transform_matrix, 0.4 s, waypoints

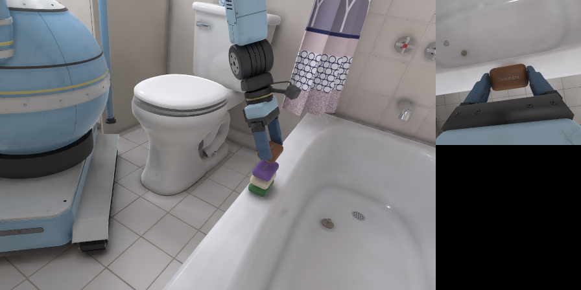R 459 691 513, 33 33 -89, 71 -70 0, 77. Camera 956 370 824, -82 29 -50, 25 96 14
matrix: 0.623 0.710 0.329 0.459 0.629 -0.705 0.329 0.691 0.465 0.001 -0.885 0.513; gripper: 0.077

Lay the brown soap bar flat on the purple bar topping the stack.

matrix: 0.622 0.710 0.329 0.459 0.629 -0.704 0.330 0.691 0.466 0.001 -0.885 0.505; gripper: 0.068
